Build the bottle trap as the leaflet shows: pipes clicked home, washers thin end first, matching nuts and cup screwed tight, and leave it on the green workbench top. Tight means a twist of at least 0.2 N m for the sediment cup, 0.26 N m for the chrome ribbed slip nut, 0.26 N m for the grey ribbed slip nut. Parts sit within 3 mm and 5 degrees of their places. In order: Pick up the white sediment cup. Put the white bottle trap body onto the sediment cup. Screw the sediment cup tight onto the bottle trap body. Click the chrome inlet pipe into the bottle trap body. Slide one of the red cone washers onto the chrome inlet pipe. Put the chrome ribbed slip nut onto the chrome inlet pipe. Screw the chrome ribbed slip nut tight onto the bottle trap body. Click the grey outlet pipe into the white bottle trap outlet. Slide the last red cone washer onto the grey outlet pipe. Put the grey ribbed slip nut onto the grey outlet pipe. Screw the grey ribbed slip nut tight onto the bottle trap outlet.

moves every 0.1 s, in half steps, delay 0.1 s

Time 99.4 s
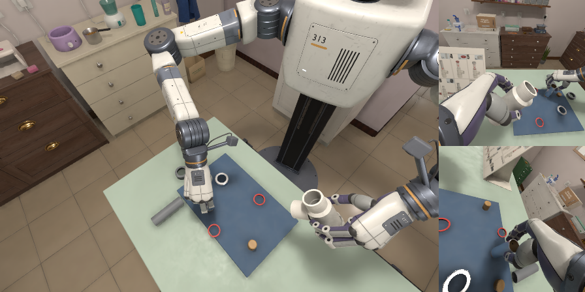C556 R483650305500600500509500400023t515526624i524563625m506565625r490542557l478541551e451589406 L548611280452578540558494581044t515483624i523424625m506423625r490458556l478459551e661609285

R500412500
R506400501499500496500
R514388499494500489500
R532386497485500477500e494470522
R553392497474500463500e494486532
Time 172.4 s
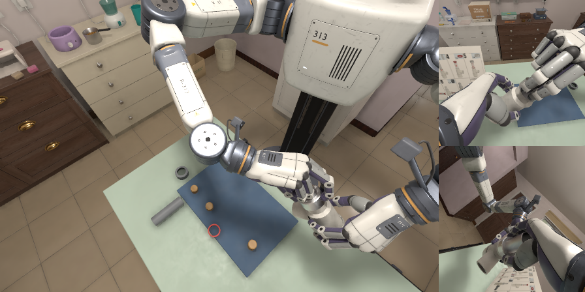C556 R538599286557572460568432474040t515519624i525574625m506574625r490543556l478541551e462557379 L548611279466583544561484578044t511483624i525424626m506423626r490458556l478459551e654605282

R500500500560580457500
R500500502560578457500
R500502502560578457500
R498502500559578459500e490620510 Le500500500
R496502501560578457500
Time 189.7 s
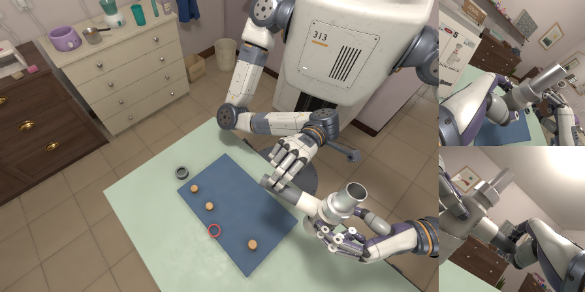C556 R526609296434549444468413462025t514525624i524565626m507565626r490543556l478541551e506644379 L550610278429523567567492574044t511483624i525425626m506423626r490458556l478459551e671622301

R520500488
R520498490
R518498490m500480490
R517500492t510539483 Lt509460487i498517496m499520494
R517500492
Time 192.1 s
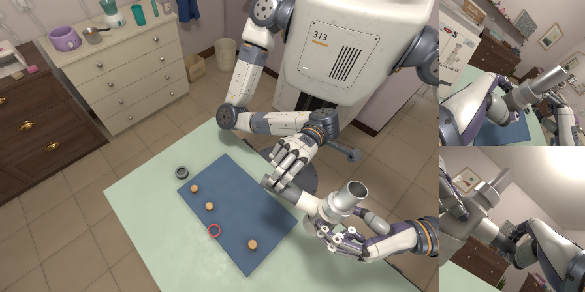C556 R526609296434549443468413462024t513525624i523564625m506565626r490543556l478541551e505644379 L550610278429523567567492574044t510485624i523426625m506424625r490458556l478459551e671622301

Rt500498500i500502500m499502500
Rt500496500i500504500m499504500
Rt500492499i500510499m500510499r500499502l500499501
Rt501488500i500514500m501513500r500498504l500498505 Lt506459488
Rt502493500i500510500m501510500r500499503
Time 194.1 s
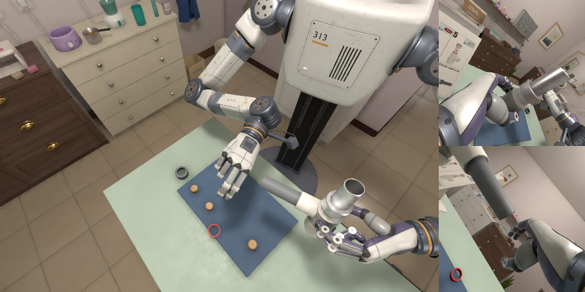C556 R497623300449573454485440421050t515514624i524579625m506580625r490540566l479539559e476634400 L550610278429523567567492574044t509484624i523426625m506424625r490458556l478459551e671622301

R475546481559444490500e441426510
R475548477554442487500e450428504
R475552468552440483500
R474556463549438480500
R473556459544436476500
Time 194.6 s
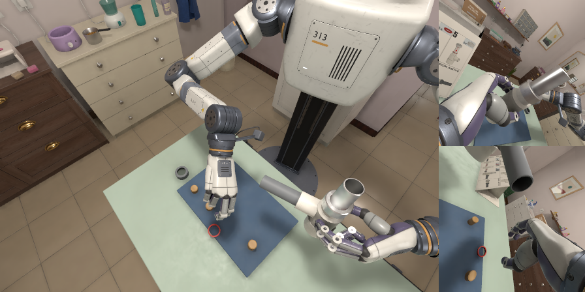C556 R491638294477595480531488406050t515514624i524579625m506580625r490540566l479539559e461614399 L550610278429523567567492574044t509484624i523426625m506424625r490458556l478459551e671622301

R471558457539436473500
R477564460532442475500
R483572469522454479500
R492576481514472487500
R496572493
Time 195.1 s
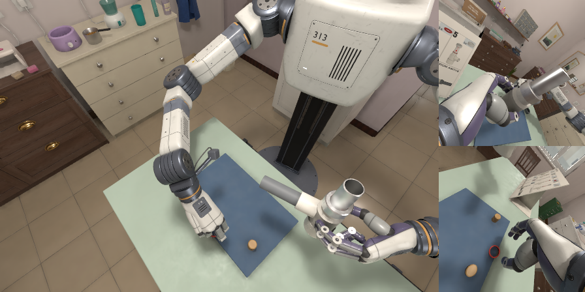C556 R486653286499600499566500425050t515514624i524579625m506580625r490540566l479539559e465610385 L550610278429523567567492574044t509484624i523426625m506424625r490458556l478459551e671622301

R500558500502496498500
R500542502
R500524500
R500512500
hold
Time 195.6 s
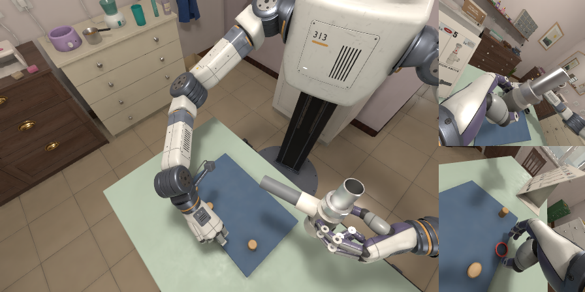C556 R486664286501600501569500427050t515514624i524579625m506580625r490540566l479539559e469615382 L550610278429523567567492574044t509484624i523426625m506424625r490458556l478459551e671622301

hold
hold
Rt500499500i499502500m500499500
Rt500494501i498508501m500489497
Rt500484501i495517501m499472480
Rt500478500i494522499m500466460
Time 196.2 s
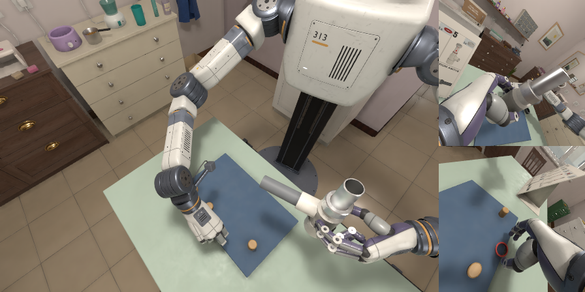C556 R486665286500600500568500427053t515511625i523584626m506573623r490540566l479539559e469615382 L550610278429523567567492574044t509484624i523426625m506424625r490458556l478459551e671622301

Rt501480498i494517498m500478460
Ri496509497m501491473
Rm501499488
Rt500498499m501499494
Rm500500496
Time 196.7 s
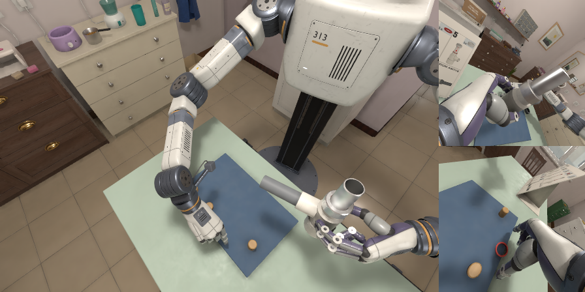C556 R486665286500600500568500427069t516488623i516601625m506544576r490540566l479539559e469615382 L550610278429523567567492574044t509484624i523426625m506424625r490458556l478459551e671622301

R500506500t499511501i499489500
R500516500t499516500
R500524500t500516497
R500526500t500513490i500491488
R502526500t500508491i500490485
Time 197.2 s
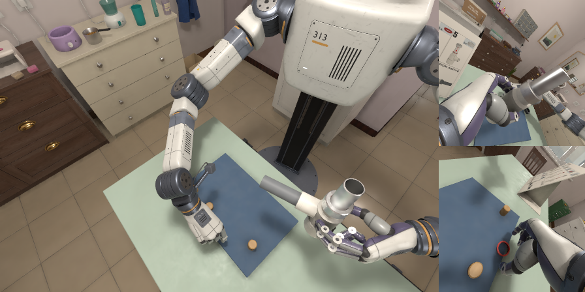C556 R486668286500600500568500427044t515507620i515588624m506544574r490540566l479539559e470617382 L550610278429523567567492574044t509484624i523426625m506424625r490458556l478459551e671622301

R502522500t500503494i501496492
R500516500t500503494i500499496
Rt500507496i500496500m500500499r500500499l500500499
Rt500502497i500498498m501500500r499500500l501500500
Rt500504499i500497500m500500499r500500499l500500499
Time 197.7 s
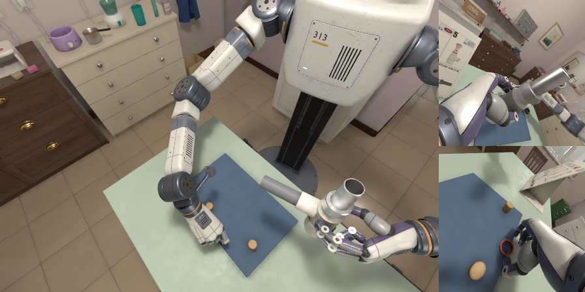C556 R486672286500600500568500427032t515514611i515579613m506544574r490540566l479539559e471618382 L550610278429523567567492574044t509484624i523426625m506424625r490458556l478459551e671622301

Rt501500496i501500495m500500501r500500501l500500501
Rt500504500i501496499m500500499r500500499l500500499
Rt501511499i502489497m500500497r500500497l500500498
Rt500502499i500499500m500499500r500501500l501500500
R500506502t500505497i500496498m500500499r500500499l500500499
R500516502t500493498i499507498m500500502r500500502l500500502
R500524500
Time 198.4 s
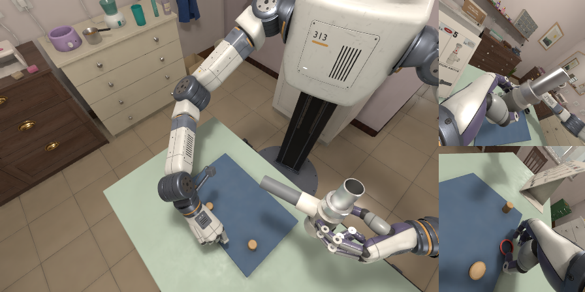C556 R486672286500600500568500427022t516521608i516573609m506543573r490540565l479539558e471618382 L550610278429523567567492574044t509484624i523426625m506424625r490458556l478459551e671622301

R502524500
R502520500m500500501
R500516500
R500510500
R500504500
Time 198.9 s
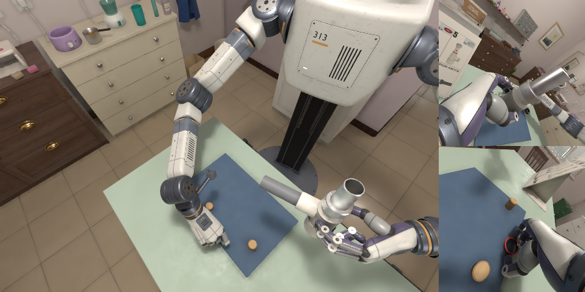C556 R486678286500600501568500427030t516515607i516578608m506543574r490540566l478539560e473620381 L550610278429523567567492574044t509484624i523426625m506424625r490458556l478459551e671622301

R500502500
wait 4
Rt501505499i501495500
hold
R500502500i501495500
R500502500t500504500i500495500
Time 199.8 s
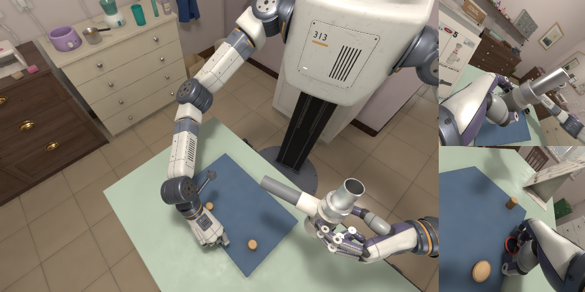C556 R486678286500600500568500427024t517519606i517574608m506543574r490540566l478539560e473620381 L550610278429523567567492574044t509484624i523426625m506424625r490458556l478459551e671622301

Ri500495500
Rt500499500i500499500
Rt500500499i500498499m500500499r500500499l501500499
Rt500502499i501497499m500500497r500500497l501500497
hold
R500502500t500504500i500496500m500500497r500500497
Rm500500497r500500497l500500498
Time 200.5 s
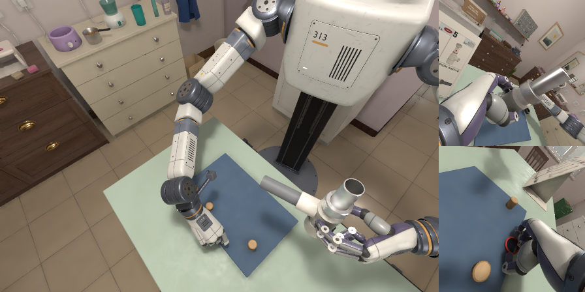C556 R486678286501600500568500427022t517521606i517572607m506544572r490540563l479539557e473620381 L550610278429523567567492574044t509484624i523426625m506424625r490458556l478459551e671622301

Ri500495499m500500497l500500498
Rm500500497r500500497l500501498
Rm500500497l501501498
R500498500
R500494500m500500497r500501498l500501498
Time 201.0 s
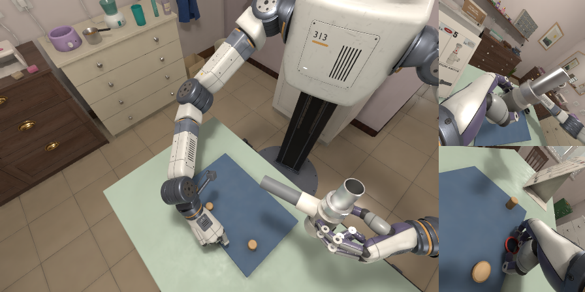C556 R486678286501600500568500427021t516521606i517571607m506544567r490540560l479540554e473620381 L550610278429523567567492574044t509484624i523426625m506424625r490458556l478459551e671622301

R500486500
R500478500
R500464500498502500500m500501499r499501499
R500454502500504498500
R503448505498512490500
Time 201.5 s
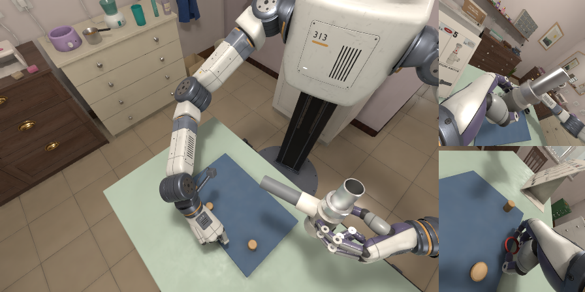C556 R486673286500600500568500426022t516521607i517571607m506544564r490541558l478541552e472619382 L550610278429523567567492574044t509484624i523426625m506424625r490458556l478459551e671622301

R506446509496520480500
R509452514492530473500
R510456516491536467500
R512460520492542463500 Lt508459487
R512456520491546457500
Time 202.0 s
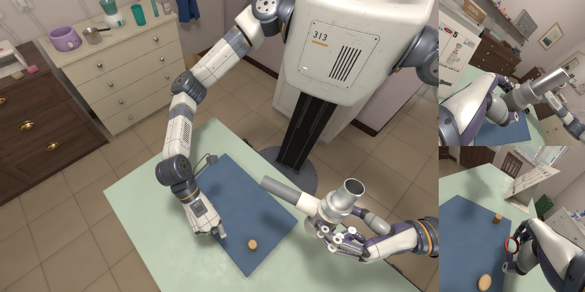C556 R489659289523597491544482412022t516521607i517571607m506545564r490541557l478541552e467621394 L550610278429523567567492574044t509484624i523426625m506424625r490458556l478459551e671622301

R515454523496548452500e489518572
R518452525499548447500
R519448525504550440500
R520446526507550437500
R520446526511546434500
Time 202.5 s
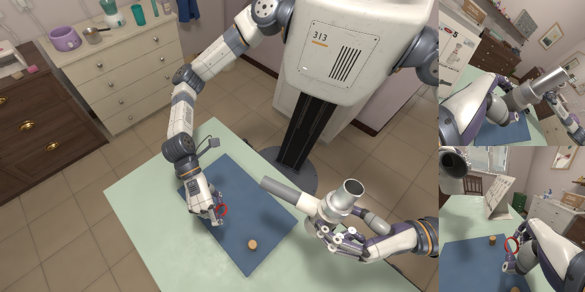C556 R495646294557578474492474404022t516521607i517571607m506545564r490541557l478541552e465625411 L550610278429523567567492574044t509485624i523426625m506424625r490458556l478459551e671622301

R519448525515542434500
R519452523517534435500
R519456521519530437500
R519458521520524441500
R518458519521520443500t501504498r500501500
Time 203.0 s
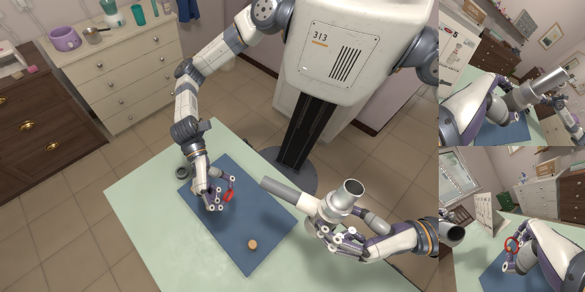C556 R500634299580547463458500409022t516521607i517571607m506545564r490541557l478541552e465627420 L550610278429523567567492574044t509485624i523426625m506424625r490458556l478459551e671622301

R518460519521516444500
R516464517519514447500
R515468515518510451500
R515470513519506455500
R513470512518502457500
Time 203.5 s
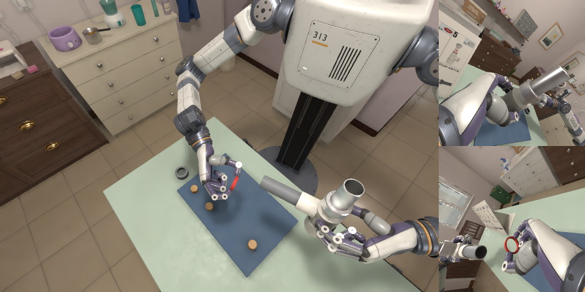C556 R505622303590512457456539419021t517522606i517572607m506545564r490542557l478541552e466627425 L550610278429523567567492574044t509485624i523426625m506424625r490458556l478459551e671622301

R513474512515500462500e497494505
R514476509513500465500
R516478507512500469500
R520478500511500475500
R525480493508500482500
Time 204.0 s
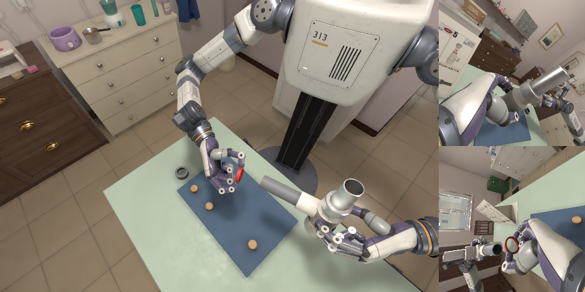C556 R509615305590491457470559425021t517522606i517572607m506545564r490542557l478541552e466627425 L550610278429523567567492574044t509485624i523426625m506424625r490458556l478459551e671622301

R526484488504500489500
R524488487501500494500
R518492490
R513494493
R507496496500500500500
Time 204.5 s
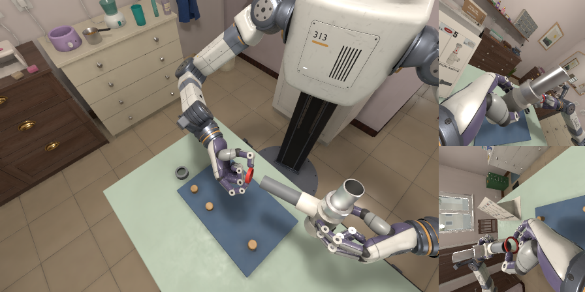C556 R514612303589487457473562426021t517522606i517572607m506545564r490542557l478541552e466628421 L550610278429523567567492574044t509485624i523426625m506424625r490458556l478459551e671622301

R504498497
hold
hold
R500500500
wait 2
R502502498500500498500
R503504495499498496500
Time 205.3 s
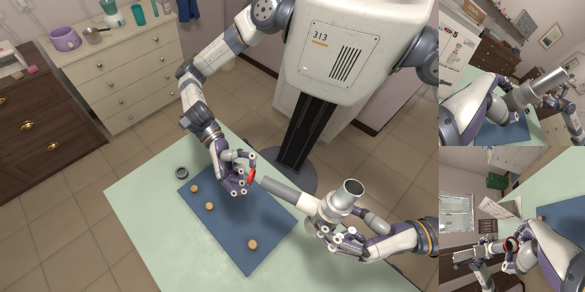C556 R515612302589487457473562427021t517522606i517572607m506545564r490542557l478541552e466628420 L550610278429523567567492574044t509485624i523426625m506424625r490458556l478459551e671622301

R507508494497496495500
R507508494497494495500t499503499i501496499
R507508492497496495500
R507504492497498496500
R511502494
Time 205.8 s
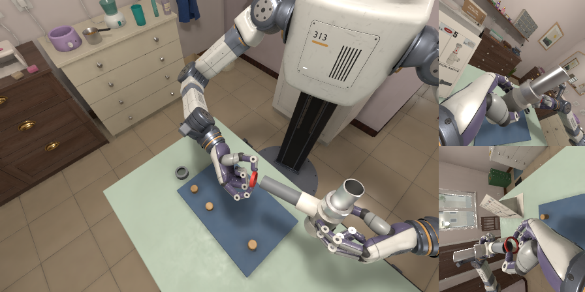C556 R516614301590482460479562424021t517522606i517572608m506545564r490542557l478541552e468630419 L550610278429523567567492574044t509485624i523426625m506424625r490458556l478459551e671622301

R511500494
R511500494
R509500494
R509498496
R506496499
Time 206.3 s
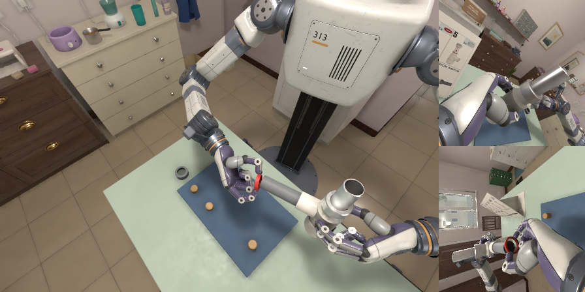C556 R519614299590481460479562424021t517522606i517572608m506545564r490542557l478541552e469631416 L550610278429523567567492574044t509485624i523426625m506424625r490458556l478459551e671622301

R505494503 Lt506459487i499519496m500519494
R503494505500500502500
R503496505503504504500
R503498504505508505500
R504498501506512507500
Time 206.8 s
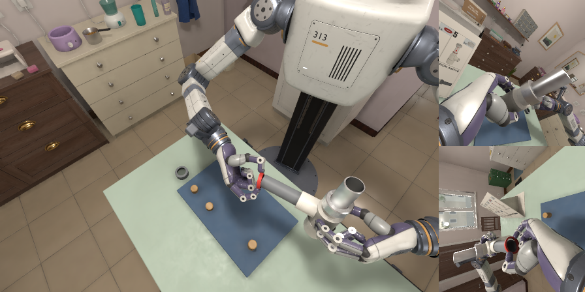C556 R520613300589483458477562425021t517522606i517572608m506545564r490542557l478541552e469631417 L550610278429523567567492574044t508484624i525427625m507424625r490458556l478459551e671622301

R504498499506512509500
R504498499506512509500e490488500
R502498500506512509500
R504500499506510507500 Lt509459487m499520494
R505500497505508505500
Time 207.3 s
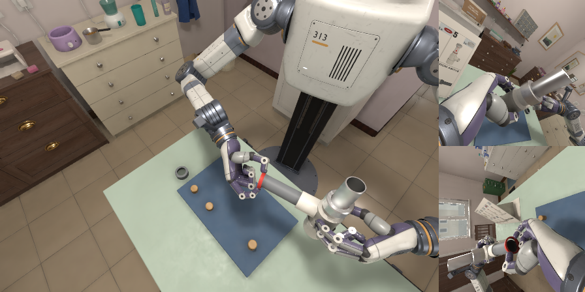C556 R520613299585493448464564432021t517522606i517572608m506545564r490542557l478541552e467628417 L550610278429523567567492574044t508484624i525427625m507424625r490458556l478459551e671622301

R507500494503506504500
R509500492
R511500492 Lt510459487
R511500492
R496500503 L498500502
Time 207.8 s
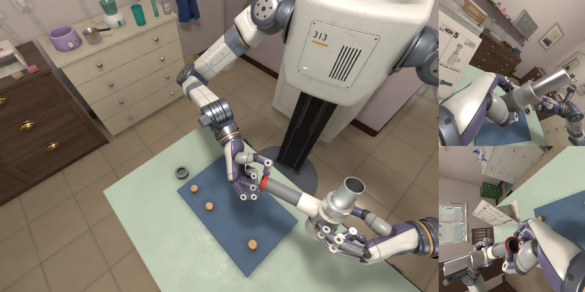C556 R522613298584495445461564434021t517522605i517572607m506545564r490542557l478541552e468629414 L550610278429523567567492574044t510484624i525426625m507424625r490458556l478459551e671622301

R493500506
hold
hold
hold
hold
